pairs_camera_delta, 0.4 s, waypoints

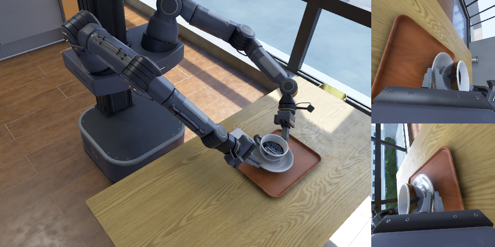R 264 144 1163, 76 46 46, -60 77 23, 6. L 386 79 1235, -12 98 -15, -47 -19 -86, 6. Camera 945, 5 -72 -69

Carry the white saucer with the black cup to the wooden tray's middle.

R: position x=+19 y=+7 z=+20 rotation rx=-0.2 ry=-0.4 rz=+0.2 grip=-6 | L: position x=+18 y=+10 z=+19 rotation rx=+0.3 ry=+0.9 rz=-0.8 grip=-6
